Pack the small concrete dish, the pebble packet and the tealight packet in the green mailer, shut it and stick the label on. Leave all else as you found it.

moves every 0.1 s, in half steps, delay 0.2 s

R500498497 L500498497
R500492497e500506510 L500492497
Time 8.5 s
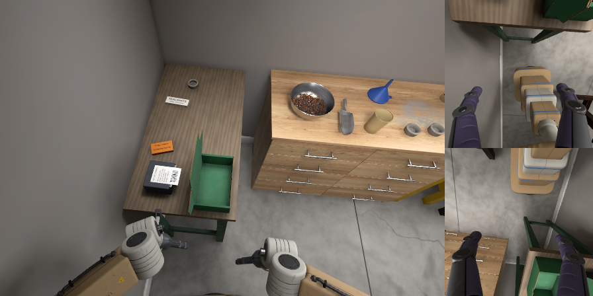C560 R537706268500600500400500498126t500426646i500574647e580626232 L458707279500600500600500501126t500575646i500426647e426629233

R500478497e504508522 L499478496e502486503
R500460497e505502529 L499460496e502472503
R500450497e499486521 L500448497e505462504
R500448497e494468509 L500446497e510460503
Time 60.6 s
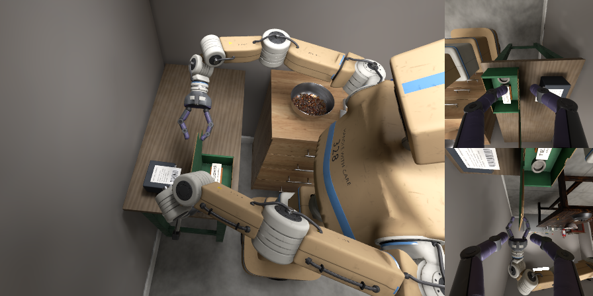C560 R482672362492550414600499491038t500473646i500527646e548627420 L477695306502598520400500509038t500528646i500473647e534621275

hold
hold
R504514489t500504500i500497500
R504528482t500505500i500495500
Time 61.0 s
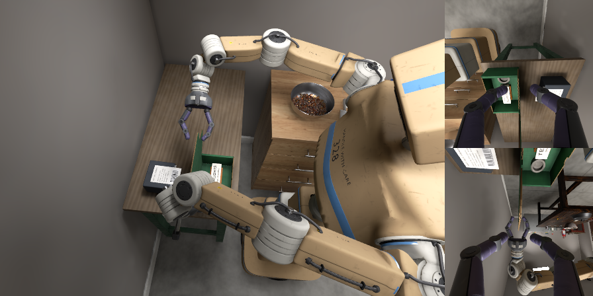C560 R483672362492550414600499491038t500473646i500527646e548628421 L477695306502598520400500509038t500528646i500473647e534621275

R504534479t500505500
R505532481t500505500i500495500
R507526482t500505500i500495500
R506518485t500505500
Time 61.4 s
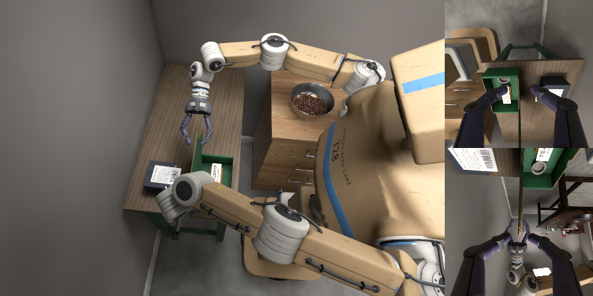C560 R483679358493550414600499491026t500480646i500522646e547632419 L477695306502598520400500509038t500528646i500473647e534621275

Rt500505500i500495500
Rt500505500i500495500
Rt500505500
R508498497t500505500i500495500
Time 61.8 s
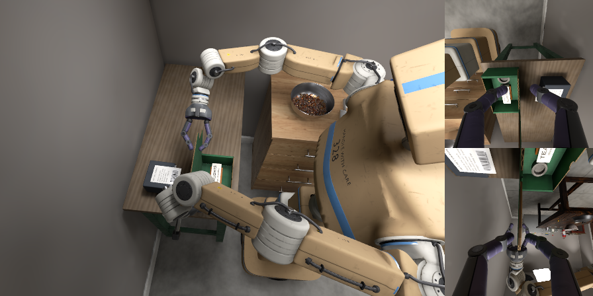C560 R483681357492550414600499491014t500486646i500516646e547634418 L477695306502598520400500509038t500528646i500473647e534621275

R512498496502500509500t500505500i500495500
R521500494502500519500t500505500i500495500
R529498495502500529500t500505500i500495500
R533498497504500535500t500504500i500495500
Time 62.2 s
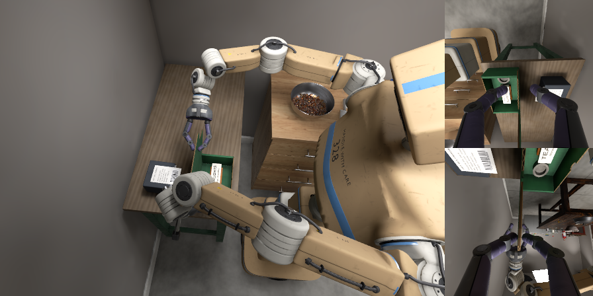C560 R484681357489550414599505491004t500491646i500512647e550636423 L477695306502598521400500509038t500528646i500473647e534621275

R533500497503500538500t500500499i500495500
R532500496503500538500t500506497i500492496
R532502493503500538500t500513493i500484491
R532504493503500538500t500519491i500479488
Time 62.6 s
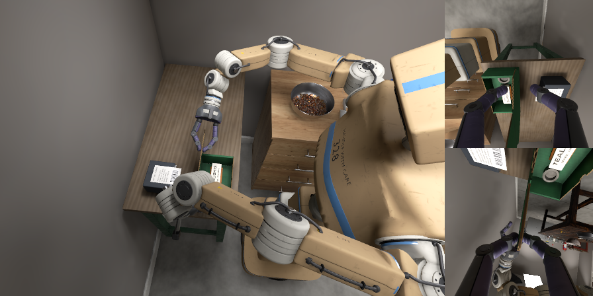C560 R490682357475547416593534491000t500492646i500508646e560644437 L477695306502598520400500509038t500528646i500473647e534621275

R531504494503500538500t500517491
R532506496503498538500
R529508495502498539500
R526510495502500539500t500516492
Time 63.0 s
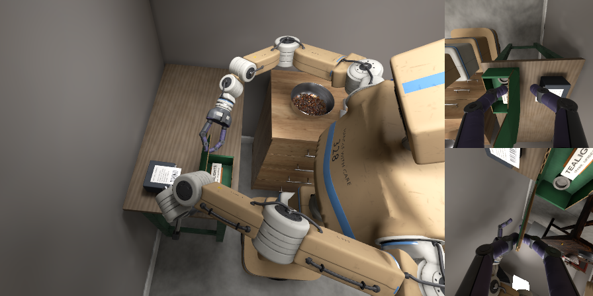C560 R495683356464542417583555493000t500494646i500508646e568650444 L477695306502598520400500509038t500528646i500473647e534621275

R522512496503500538500
R520514497505500539500
R520518497505500539500
R518522497505500539500
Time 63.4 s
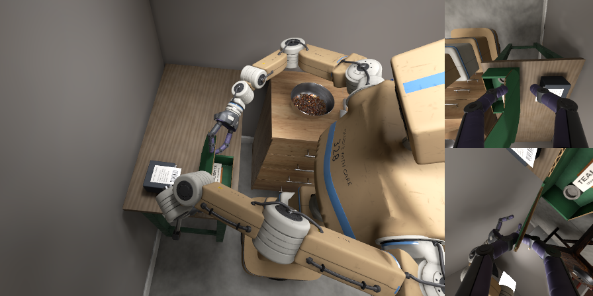C560 R500685356453531417561579494000t500493646i500507646e576655448 L477695306502598521400500509038t500528646i500473647e534621275

R515526496505502536500
R513528498505502536500
R510530497505500536500
R509532498506500538500
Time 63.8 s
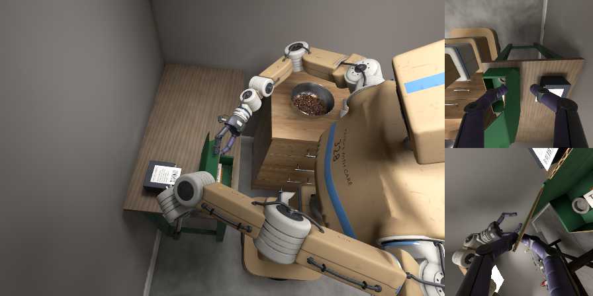C560 R503688355446520418541591496000t500492646i500507645e582661449 L478695306502598521400500509038t500528646i500473647e534622275

R509532498505500539500
R508530497505500539500
R506528498503500538500
R504528499505502536500
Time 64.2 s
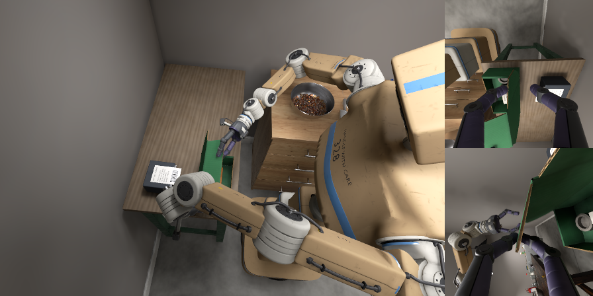C560 R504693355443507418514599498000t500493646i500507645e585668447 L478695306502598520400500509038t500528646i500473647e534622275

R502528499505502536500
R499526498505500536500
R499524498504500535500t500517491i500481490
R499520498503500528500
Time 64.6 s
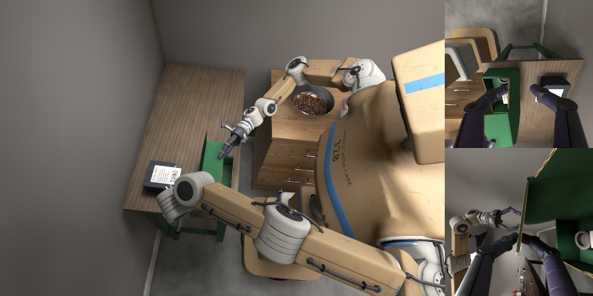C560 R504698355442494418488599501000t500493646i500507645e586674442 L478695306502598520400500509038t500528646i500473647e534622275

R499518498503500523500
R499514498503500518500
R499510498503500510500
hold
